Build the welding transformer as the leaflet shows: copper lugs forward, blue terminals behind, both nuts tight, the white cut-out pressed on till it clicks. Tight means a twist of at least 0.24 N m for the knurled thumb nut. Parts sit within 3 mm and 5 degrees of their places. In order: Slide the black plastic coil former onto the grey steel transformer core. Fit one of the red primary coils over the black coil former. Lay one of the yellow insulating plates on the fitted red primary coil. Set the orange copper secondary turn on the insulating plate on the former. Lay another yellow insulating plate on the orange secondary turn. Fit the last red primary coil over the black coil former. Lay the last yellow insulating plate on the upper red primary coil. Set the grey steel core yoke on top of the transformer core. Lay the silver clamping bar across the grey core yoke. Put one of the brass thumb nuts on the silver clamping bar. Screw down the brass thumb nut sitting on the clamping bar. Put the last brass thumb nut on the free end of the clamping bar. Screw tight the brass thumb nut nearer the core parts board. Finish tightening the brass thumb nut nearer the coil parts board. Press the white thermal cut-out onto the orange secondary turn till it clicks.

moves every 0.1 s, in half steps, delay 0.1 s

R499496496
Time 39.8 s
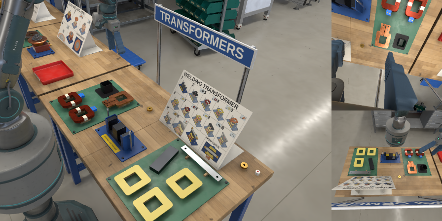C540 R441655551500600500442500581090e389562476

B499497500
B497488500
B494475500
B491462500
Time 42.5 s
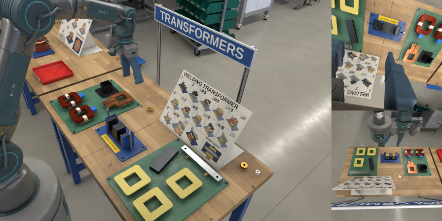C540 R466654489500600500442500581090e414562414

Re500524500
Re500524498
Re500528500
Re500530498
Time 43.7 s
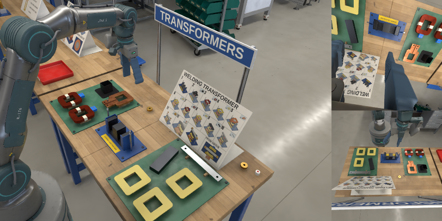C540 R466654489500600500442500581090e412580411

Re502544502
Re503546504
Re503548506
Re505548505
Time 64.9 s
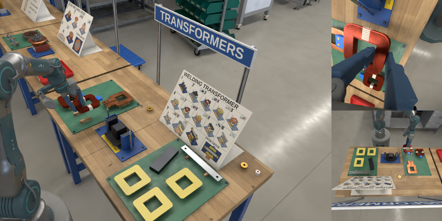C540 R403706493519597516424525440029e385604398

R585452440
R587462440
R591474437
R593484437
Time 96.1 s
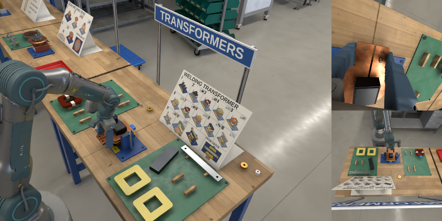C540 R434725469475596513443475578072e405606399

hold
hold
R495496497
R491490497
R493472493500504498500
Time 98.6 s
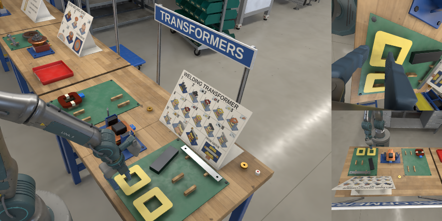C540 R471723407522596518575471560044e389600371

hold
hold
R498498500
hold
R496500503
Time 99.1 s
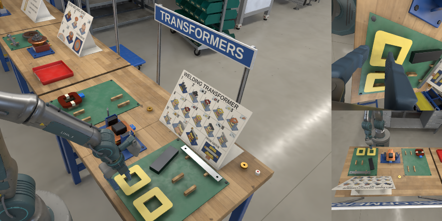C540 R471723406523596518575471559044e389600371

hold
hold
R498498500
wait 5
R498514498
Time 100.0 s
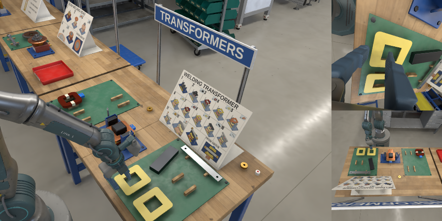C540 R471723407523596518575471559044e389600371

R498528498
R497534496
R495526497500498500500
R493516495
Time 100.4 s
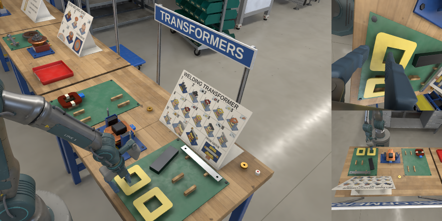C540 R471729407523596518575471559044e393600372

hold
hold
R498498500
R498498500500500500460
R498498498500500500460
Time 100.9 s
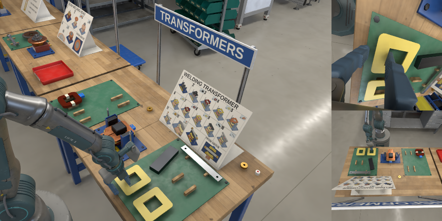C540 R470730406523596518575471560044e394600372

R498498498500500500460
R498498498502500500468
hold
R498498500500500500500
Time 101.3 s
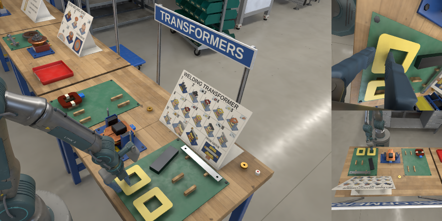C540 R470730406523595519575470560029e394600372

R500490500
R500476500
R498470500
R498472498
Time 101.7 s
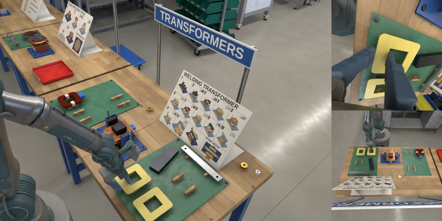C540 R471727406523596518575471560029e392600372

R498482498
hold
R498496500
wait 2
R491478506
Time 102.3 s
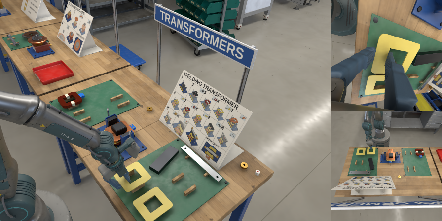C540 R470725406523596518575471560029e389600371

R482460515
R470444528
R461442541
R451438557
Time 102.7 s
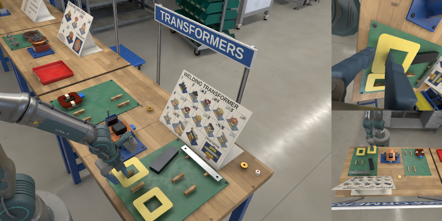C540 R467718409523596518575471560029e383599368

R447440570
R449444580
R452450586
R457454593
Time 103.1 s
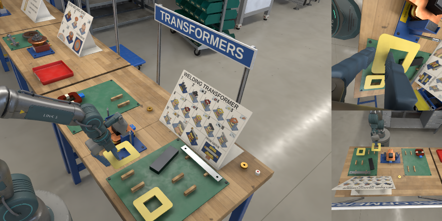C540 R458707422523596518575471560029e375600363

R462462598502500500500
R470472605
R476482608
R484498608
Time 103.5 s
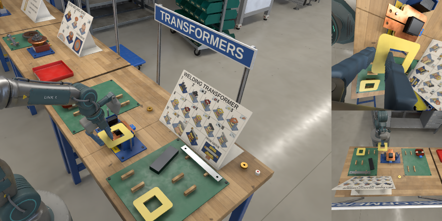C540 R450699442524596517575470559029e379600364

R492514603
R499534587
R502546569
R504552544
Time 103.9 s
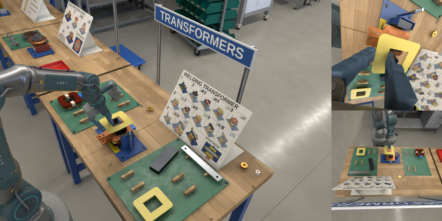C540 R448701462523596517575471559029e389600378

R502548524
R501534508
R500520502
hold
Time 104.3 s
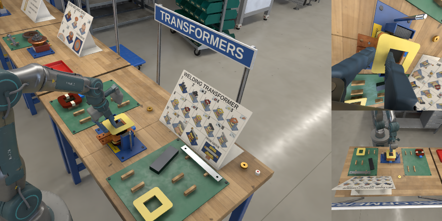C540 R449711469523596518575471559029e393601386

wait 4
R499498496
hold
hold
R499496496
hold
hold
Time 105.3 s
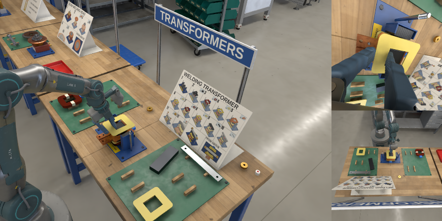C540 R449712469523596518575470559029e394602387

R500498498
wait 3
R500498498498500502500
R500500498497500505500
R500502498495500507500
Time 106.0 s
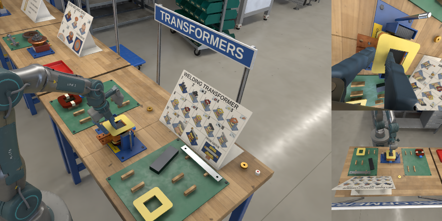C540 R449712469522596517575472560029e394602388

R500502498495500507500
R500502498497500505500
R500502498
R500502498
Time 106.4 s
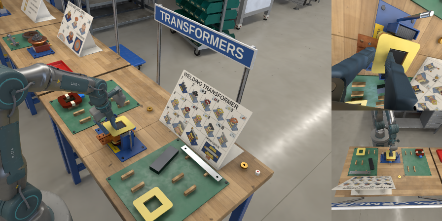C540 R449713469518597515576477560029e396602389

R500502498
R500502498
hold
hold
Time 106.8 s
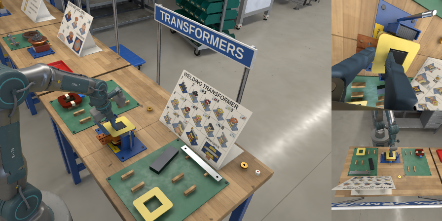C540 R449714469518597515576477560029e396602390

hold
R500496498500500500513
hold
hold
hold
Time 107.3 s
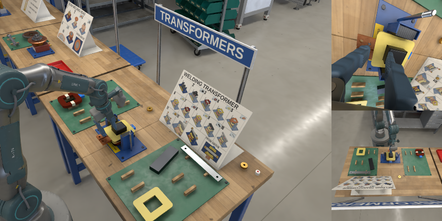C540 R449714469518597515576477560042e396602390

R500498498
R502498500
R502496502
R502490502
R502484500
R500476498
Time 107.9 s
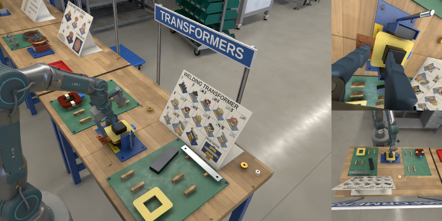C540 R450714470518597514576477560042e396603390

R499478496
R500486498
hold
hold
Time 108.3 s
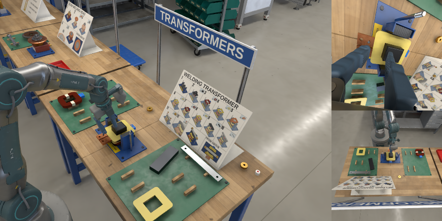C540 R450710469518597515576477560042e395602389

hold
R485484509499486496503
R469470522501472494503
R448464538504454487503
